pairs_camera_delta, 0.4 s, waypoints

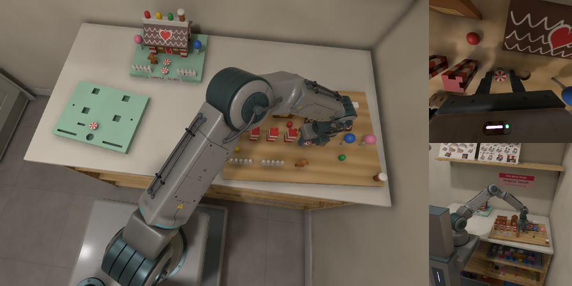R 337 -7 812, 1 35 94, 99 -16 5, 39. Base. Camera 797, 0 -34 -94

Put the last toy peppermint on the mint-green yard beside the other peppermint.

position x=+0 y=+0 z=+0 grip=-39 | base forward=+0 left=+0 turn_left=+0.0
